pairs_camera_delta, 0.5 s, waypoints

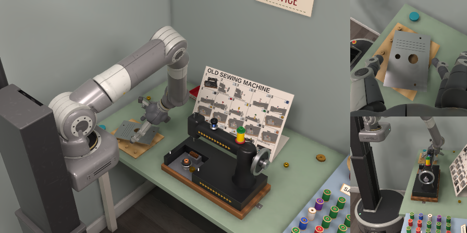R -160 50 1982, -60 51 61, 23 -62 75, 130, tips 0 -80 177, 30 124 158, 0 73 179, -30 123 158. Base. Camera 1321, -2 -78 -62

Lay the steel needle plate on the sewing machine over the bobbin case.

position x=-2 y=+3 z=+6 rotation rx=+0.5 ry=+4.8 rz=+4.0 grip=-1 thumb thumb_x=+0 thumb_y=+2 thumb_z=-1 index index_x=+0 index_y=+1 index_z=-1 middle middle_x=+0 middle_y=+2 middle_z=-1 ring ring_x=+0 ring_y=+2 ring_z=-1 | base forward=+0 left=+0 turn_left=+0.0
